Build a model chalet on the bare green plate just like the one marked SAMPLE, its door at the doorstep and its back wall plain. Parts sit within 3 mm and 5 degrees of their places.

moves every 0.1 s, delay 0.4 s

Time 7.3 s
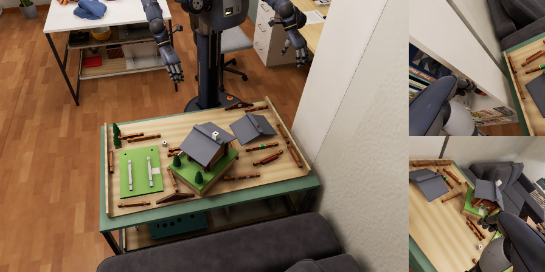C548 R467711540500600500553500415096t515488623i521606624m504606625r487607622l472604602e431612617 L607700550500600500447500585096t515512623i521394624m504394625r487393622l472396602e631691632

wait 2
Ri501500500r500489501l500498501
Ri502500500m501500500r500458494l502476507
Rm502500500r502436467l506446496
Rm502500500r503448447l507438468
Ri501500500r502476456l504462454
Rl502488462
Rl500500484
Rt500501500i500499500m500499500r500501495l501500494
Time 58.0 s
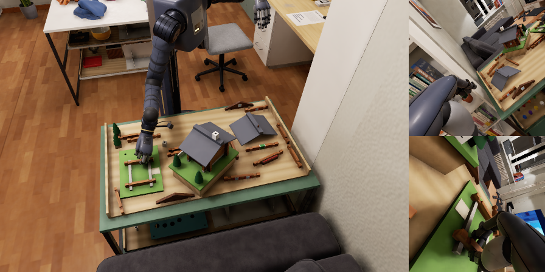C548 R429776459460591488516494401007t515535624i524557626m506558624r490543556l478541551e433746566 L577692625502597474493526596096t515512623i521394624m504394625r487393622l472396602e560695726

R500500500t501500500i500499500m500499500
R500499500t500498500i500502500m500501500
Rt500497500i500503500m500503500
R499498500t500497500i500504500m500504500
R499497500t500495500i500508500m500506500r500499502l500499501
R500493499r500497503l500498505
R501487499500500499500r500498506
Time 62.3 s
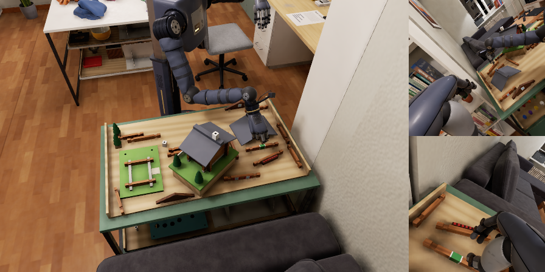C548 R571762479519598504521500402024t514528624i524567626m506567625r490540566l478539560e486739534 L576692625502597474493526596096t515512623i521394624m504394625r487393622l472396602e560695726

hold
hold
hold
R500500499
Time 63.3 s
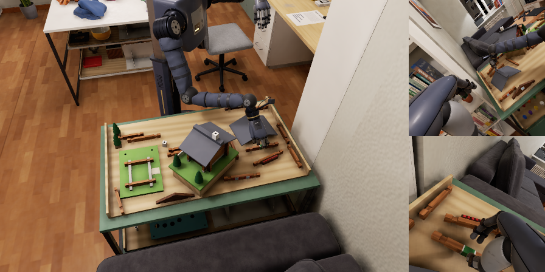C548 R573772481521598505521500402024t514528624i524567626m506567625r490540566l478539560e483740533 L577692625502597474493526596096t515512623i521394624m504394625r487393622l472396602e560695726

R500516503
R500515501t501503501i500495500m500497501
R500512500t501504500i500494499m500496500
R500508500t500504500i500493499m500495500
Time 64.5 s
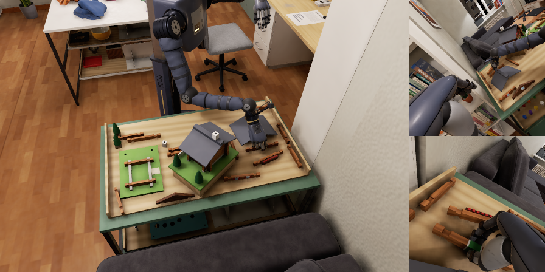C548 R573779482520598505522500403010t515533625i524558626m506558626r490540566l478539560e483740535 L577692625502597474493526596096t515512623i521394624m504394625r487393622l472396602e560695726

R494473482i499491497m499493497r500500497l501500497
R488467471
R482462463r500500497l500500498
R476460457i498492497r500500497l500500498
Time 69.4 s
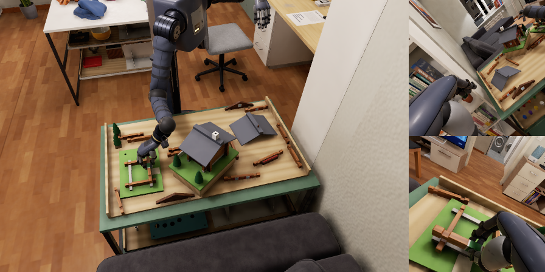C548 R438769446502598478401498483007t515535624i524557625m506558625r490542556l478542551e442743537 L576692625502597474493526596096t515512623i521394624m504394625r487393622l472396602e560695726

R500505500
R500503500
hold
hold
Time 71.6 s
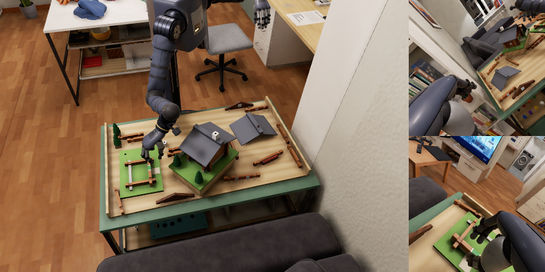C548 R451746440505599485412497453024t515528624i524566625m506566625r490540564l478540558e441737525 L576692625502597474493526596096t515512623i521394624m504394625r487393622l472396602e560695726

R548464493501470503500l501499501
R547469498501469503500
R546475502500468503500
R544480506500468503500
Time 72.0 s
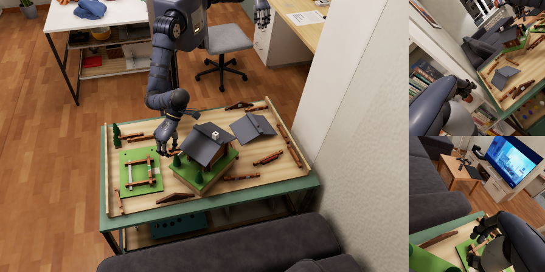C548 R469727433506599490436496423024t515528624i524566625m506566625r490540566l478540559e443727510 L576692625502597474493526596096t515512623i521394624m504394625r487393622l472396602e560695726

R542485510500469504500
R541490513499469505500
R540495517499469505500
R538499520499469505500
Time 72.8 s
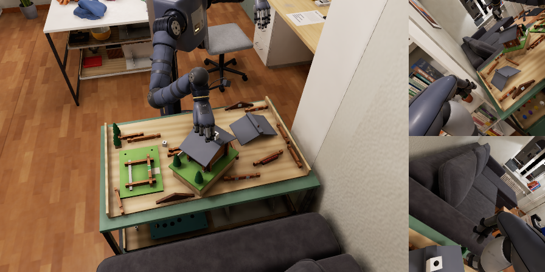C548 R505708436498600493518494402024t515528624i524566625m506566625r490540566l479539560e451713497 L576692625502597474493526596096t515512623i521394624m504394625r487393622l472396602e560695726

R524519536495470506500
R522523538494470506500
R518530541494470505500
R514535543494470504500
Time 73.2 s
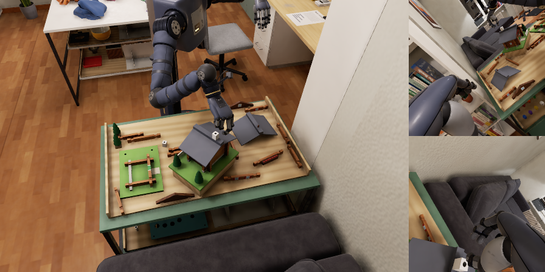C548 R521710448492599487565496424024t515528624i524566625m506566625r490540566l479539560e452713497 L577692625502597474493526596096t515512623i521394624m504394625r487393622l472396602e560695726

R510542544494471503500
R507547543494473502500
R505552539495476501500
R503554534496479500500
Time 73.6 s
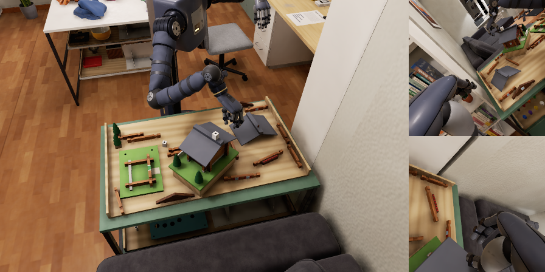C548 R529718461491597476589498455024t515528624i524566625m506566625r490540566l479539560e448718501 L577692625502597474493526596096t515512623i521394624m504394625r487393622l472396602e560695726

R501556527496483499500
R500555522497487499500
R499549516499491500500
R500540510499495500500
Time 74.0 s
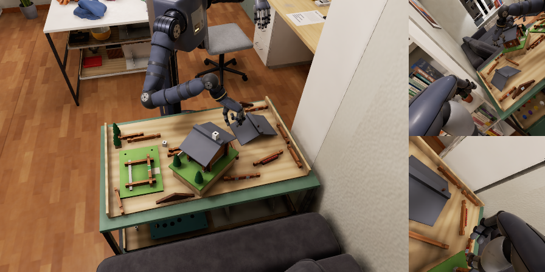C548 R534739482500593464600500500024t515528624i524566625m506566625r490540566l479539560e438724509 L576692625502597474493526596096t515512623i521394624m504394625r487393622l472396602e560695726

R500529506
R500520504
R500510502
hold
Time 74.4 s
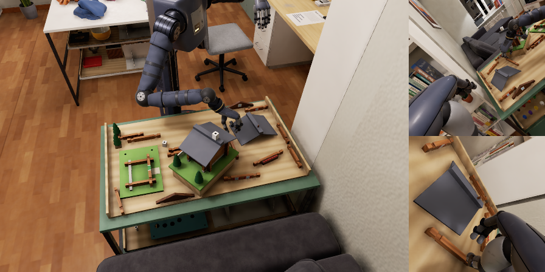C548 R535762491508592461598500520024t515528624i524566625m506566625r490540566l479539560e431729518 L576692625502596474493526596096t515512623i521394624m504394625r487393622l472396602e560695726

hold
R500506501501499500500
R499512501
R499515501
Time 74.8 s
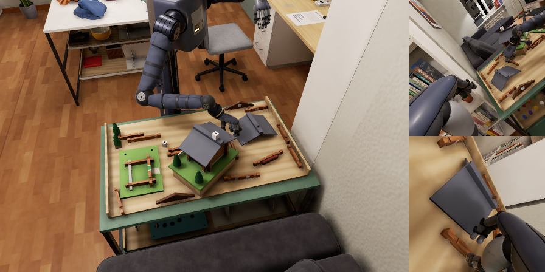C548 R535772493509591460598500522024t515528624i524566625m506566625r490540566l479539560e430731521 L577692625502596474493526596096t515512623i521394624m504394625r487393622l472396602e560695726

R500514501t500503500i500496500m500497500
R500511500t500504500i500495500m500496500
R500506500
R500503500t500503500i499495500m500496500
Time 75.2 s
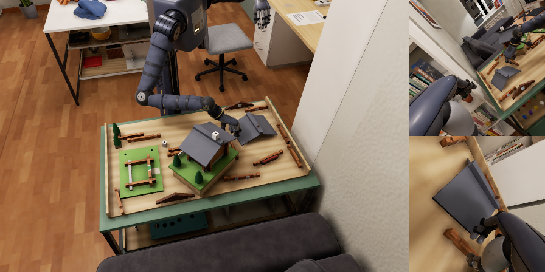C548 R535774493509591461597500523024t515528624i524566625m506566625r490540566l479539560e430731522 L577692625502597474493526596096t515512623i521394624m504394625r487393622l472396602e560695726

Rt500503500i499495500m500496500
Rt500503500i500495500m500496500
Rt500503500m500496500
R500498500m500499500
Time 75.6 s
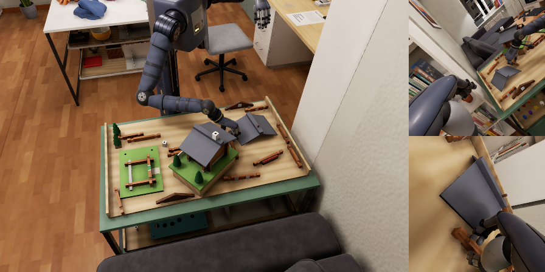C548 R535779494509591461597500523016t515531624i524562625m506563625r490540566l479539560e430732523 L577692625502597474493526596096t515512623i521394624m504394625r487393622l472396602e560695726

R500491500t500508497i499496498m500498498r500500498l500501498e500500501
R500480500t501515495i498493497m500495497r500500497l500500497e500498498
R501466502t502516495i498492497m500494497l501500497
R503454503t502515495m500493497r500500497l501500497
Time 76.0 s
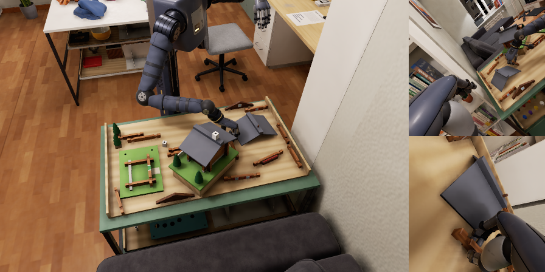C548 R535779494509591461597500523010t515533624i524558626m506558625r490540566l479539560e430732523 L577692625502597474493526596096t515512623i521394624m504394625r487393622l472396602e560695726

R503444504i498491497r500500497
R501437505l500500498
R498433504m499493497r500500497l500500498e510485477
R494433503e511483476
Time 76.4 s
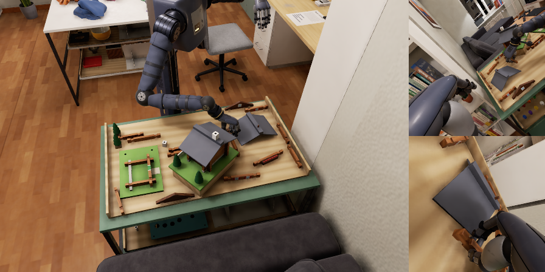C548 R535771494509591461597500523008t515535624i524557625m506558624r490540563l479539557e430731522 L577692625502596474493526596096t515512623i521394624m504394625r487393622l472396602e560695726

R489434502r500501497l500501498
R483435501
R477438499
R470440497r499501498l500501499e498477483
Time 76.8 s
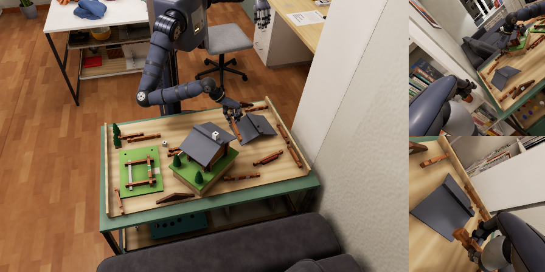C548 R535745496510591460597500523007t515535624i523557625m507558624r490540560l479539554e433725513 L577692625502597474493526596096t515512623i521394624m504394625r487393622l472396602e560695726

R463444495501501500500e496482489
R458448493e495487493
R453454491501501502500e487482494
R450457489501501503500r500502499l500501499e476473494
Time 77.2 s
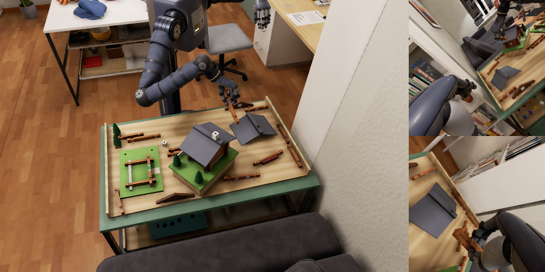C548 R530720496510591460597500523007t515535624i523557625m506558624r491541558l479540553e435715503 L577692625502597474493526596096t515512623i521394624m504394625r487393622l472396602e560695726

R448459487502501504500e470467496
R448459485504502505500e472465497
R450458482505503507500e476460496
R454458481505503509500e482459494
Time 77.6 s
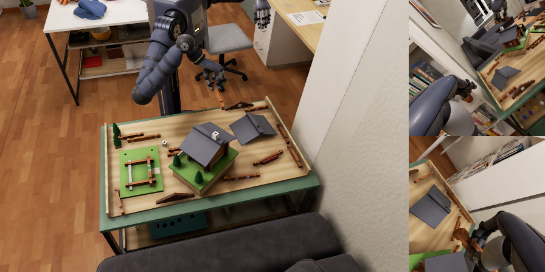C548 R511694494509592461598500522007t515535624i523557625m506558624r490542556l478541552e432708499 L577692625502596474493526596096t515512623i521394624m504394625r487393622l472396602e560695726

R466467483505502508500e491466494
R477477485504502506500e491474498
R481482486503502505500e487475502
R482486485e486479505
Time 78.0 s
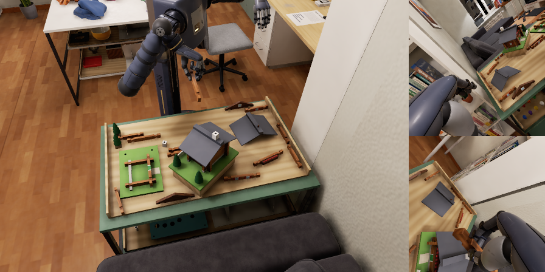C548 R491679489504593464598504520007t515535624i523557625m506558624r490543555l478542551e420694498 L576692625502596474493526596096t515512623i521394624m504394625r487393622l472396602e560695726

R482494481500501500500e489492506
R484507477498502497500
R489526475496501494500
R493542476494500492500
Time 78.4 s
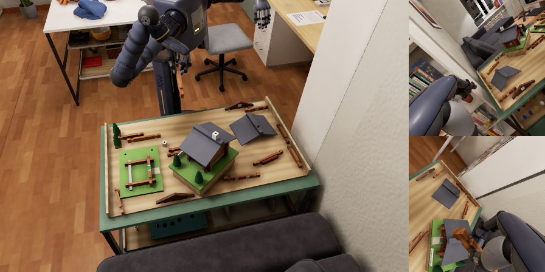C548 R476666482493595471598513517007t515535624i523557625m506558624r490543555l478542551e415681497 L577692625502596474493526596096t515512623i521394624m504394625r487393622l472396602e560695726

R494555479494500492500e475541536
R492562482494500492500
R488564485495499493500
R484564486496499495500
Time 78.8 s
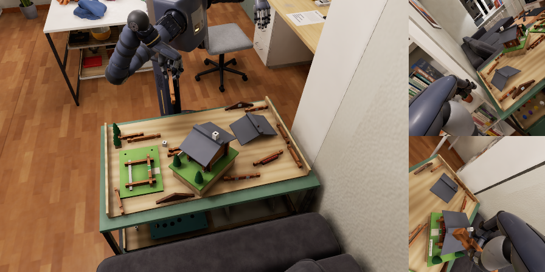C548 R469669472496595469598509515007t515535624i523557625m506558624r490543555l478542551e410684502 L577692625502596474493526596096t515512623i521394624m504394625r487393622l472396602e560695726

R479563486498500496500
R474561487498500497500e495527536
R469558488t503515495
R466556490499500499500
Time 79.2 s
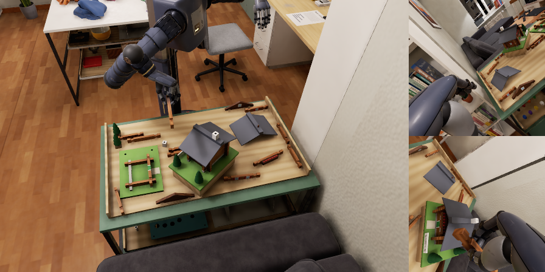C548 R466694464506592461599500515007t515535624i523557625m506558624r490543555l478542551e401702518 L576692625502596474493526596096t515512623i521394624m504394625r487393622l472396602e560695726

R463555490
R461553490
R458551490499501500500
R456549491
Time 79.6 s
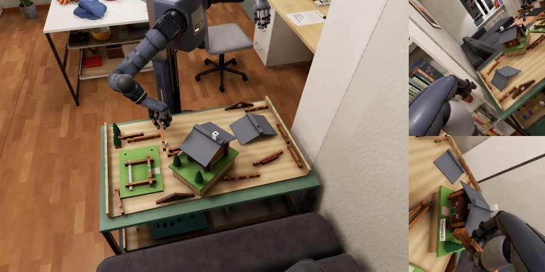C548 R455721458510591459599496516007t515535624i523557625m506558624r490543555l478542551e399714533 L576692625502597474493526596096t515512623i521394624m504394625r487393622l472396602e560695726

R456547492
R458542492
R463535494
R470527495
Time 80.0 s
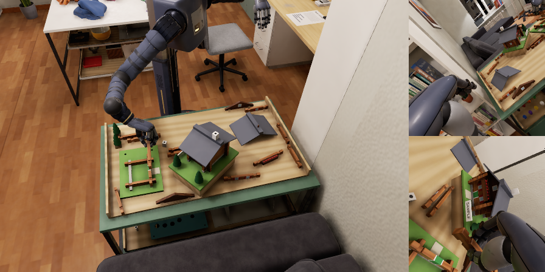C548 R441741454511590458599495516007t516535624i523557625m506558624r490543555l478542551e401720541 L577692625502596474493526596096t515512623i521394624m504394625r487393622l472396602e560695726

R479518497
R487511498
hold
Rm500494498
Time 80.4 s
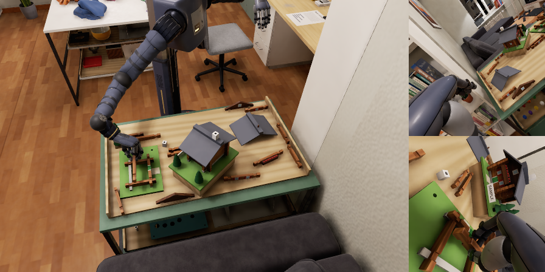C548 R420763451512590458599494515007t516535624i523557625m506558624r490543555l478542551e402721541 L576692625502596474493526596096t515512623i521394624m504394625r487393622l472396602e560695726

hold
hold
R500502501499497501500
R500504502498495501500
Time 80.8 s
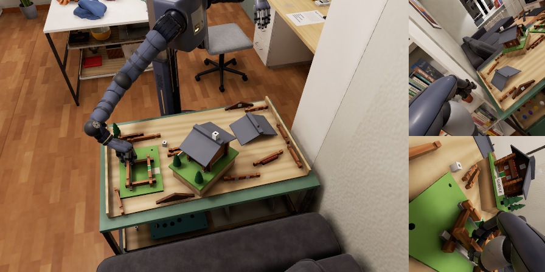C548 R414768450511590458599495515007t516535624i523557625m506558624r490543555l478542551e402720538 L576692625502596474493526596096t515512623i521394624m504394625r487393622l472396602e560695726

R500505501498496501500
R500507500
R500508500
R500508500
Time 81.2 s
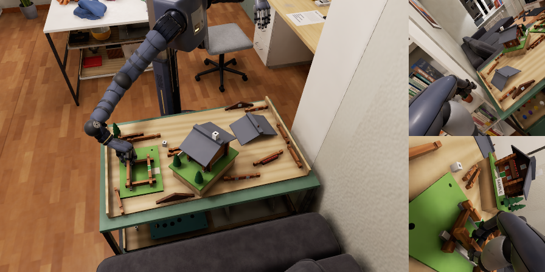C548 R414768450511590457599496517007t516535624i523557625m507558625r490543555l478542551e402720538 L576692625502597474493526596096t515512623i521394624m504394625r487393622l472396602e560695726

R500507500
R500505500
hold
hold
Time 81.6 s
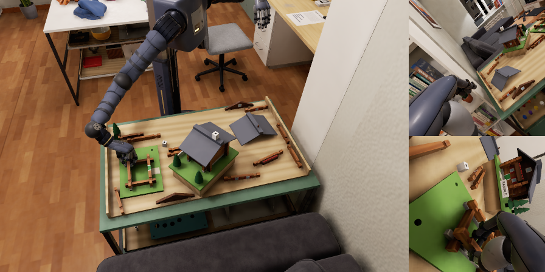C548 R414771450512589456598497520007t516535624i523557625m507558625r490543555l478542551e403721538 L576692625502597474493526596096t515512623i521394624m504394625r487393622l472396602e560695726

Rt502511496i499493497m499496498
R499500500t501504499i500498499m500498499
R499499500t500499500i500501500m500501500
Rt500498500i500502500m500502500
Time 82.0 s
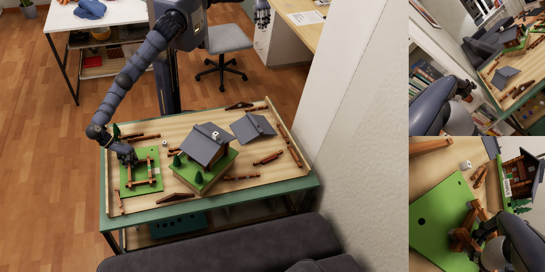C548 R414773450512589456598497520007t516535624i523557625m507558625r490543555l478542551e403721537 L576692625502596474493526596096t515512623i521394624m504394625r487393622l472396602e560695726

R500498500t500497500i499503500m500503500
R500497500t500496500i500504500m500504500
R500493500t500495500i500507500m500506500r500498504l500498503
R502488501l500499503
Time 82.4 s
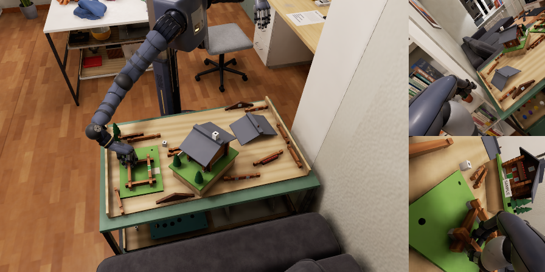C548 R414773450512589456598497520009t516534624i524558625m507558625r490543555l478542551e403721537 L577692625502597474493526596096t515512623i521394624m504394625r487393622l472396602e560695726

R510483504502503500500r500498507l501498506
R520481508504507501500r500500504l501499503
R532477514504509502500r500500503
R542475521504509503500r500500502l500500502
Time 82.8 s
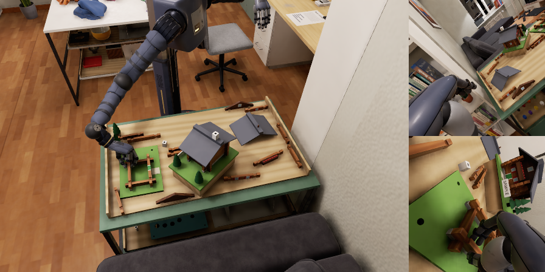C548 R414772450512589456598497520016t516531624i523562625m507562625r490543555l478542551e403721538 L576692625502597474493526596096t515512623i521394624m504394625r487393622l472396602e560695726

R549474526505509503500r500500502
R552474527506510502500r500500502
R554475528506510502500r500500502l500500502
R554476528506509503500
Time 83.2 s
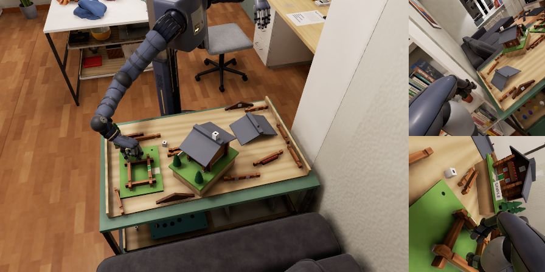C548 R422764453507591459599498512023t516528624i524566625m506566625r490541562l478540556e401722544 L576692625502597474493526596096t515512623i521394624m504394625r487393622l472396602e560695726

R554477529507509504500r500499501
R554478529508510504500r500499501l501499501
R554479529508510503500
R554480529509510503500
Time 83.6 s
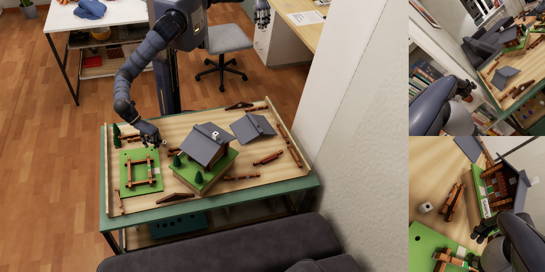C548 R444753465497594466600502497023t516528624i524566625m506566625r490541565l478540558e401724552 L576692625502597474493526596096t515512623i521394624m504394625r487393622l472396602e560695726

R555482529509511503500
R555483529510512503500
R555485529511513503500
R555488529511514503500
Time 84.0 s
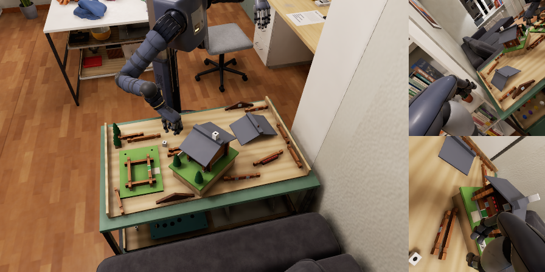C548 R467743478487596478598510484023t516528624i524566625m506566625r490540566l479539560e403724545 L576692625502597474493526596096t515512623i521394624m504394625r487393622l472396602e560695726

R555491530511515501500e537479447
R555494531511516500500e534467447
R554498532510517498500e541476458
R553503532509519496500e551502479
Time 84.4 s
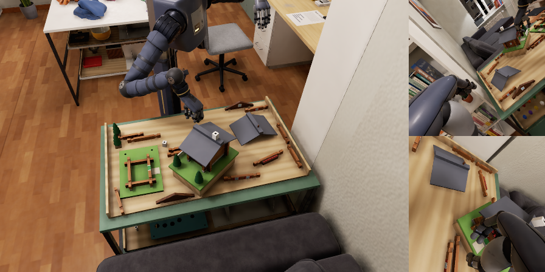C548 R487737489480598492594517471023t516528624i524566625m506566625r490540566l479539560e413722524 L576692625502597474493526596096t515512623i521394624m504394625r487393622l472396602e560695726

R553508533506520494500e556524498
R553512534503519492500e556533512
R551517536500519491500
R548521537497520491500
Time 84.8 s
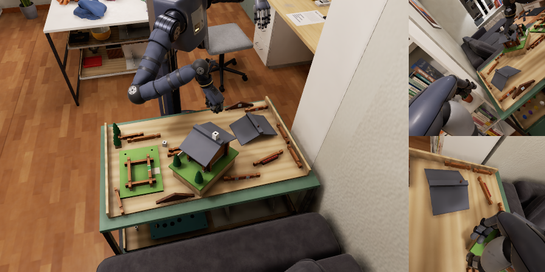C548 R511733503477597511585526454024t516528624i524566625m506566625r490540566l479539560e430712502 L576692625502597474493526596096t515512623i521394624m504394625r487393622l472396602e560695726

R546524537495519492500
R544527537493518493500
R543530537493517493500
R541532537494517494500
